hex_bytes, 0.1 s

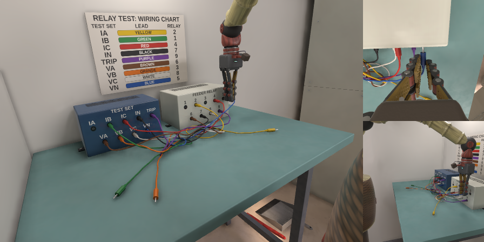R 204 199 870, 0 100 -1, 84 0 54, 11. Base. Camera 309, -2 32 95, 100 7 0

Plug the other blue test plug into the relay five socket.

81E7FF8067F47FA7E4F53800800800
